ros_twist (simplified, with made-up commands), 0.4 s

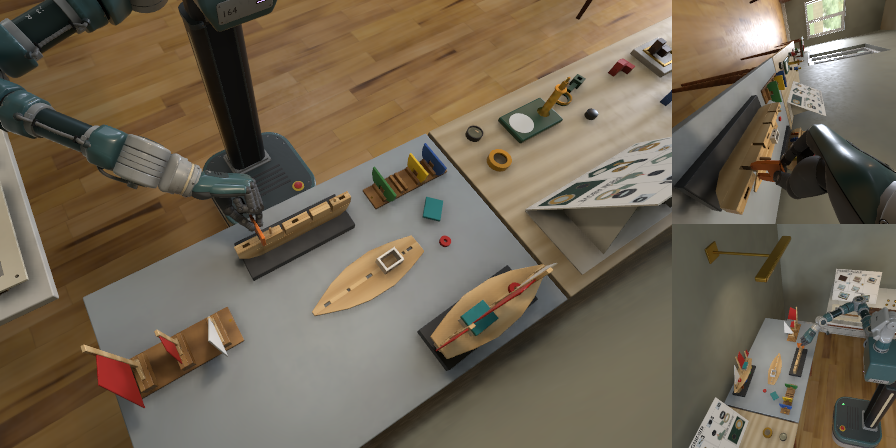R 523 -206 136, 66 7 -75, 5 99 13, 0, tips 15 39 124, 16 55 126, 6 45 63, -10 42 56, -22 42 51. Base. Camera 874 -294 825, -34 29 -89, 55 83 6

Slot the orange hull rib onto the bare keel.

twist: {linear: {x: 0.000, y: -0.001, z: -0.047}, angular: {x: 0.00, y: 0.00, z: 0.00}}
gripper: {position: 0.000}
thumb: {thumb_x: 0.000, thumb_y: 0.000, thumb_z: 0.000}
index: {index_x: 0.000, index_y: 0.000, index_z: 0.000}
middle: {middle_x: 0.000, middle_y: 0.000, middle_z: 0.000}
ring: {ring_x: 0.000, ring_y: 0.000, ring_z: 0.000}
little: {little_x: 0.000, little_y: 0.000, little_z: 0.000}
cmd_vel: {linear: {x: 0.000, y: 0.000}, angular: {z: 0.000}}
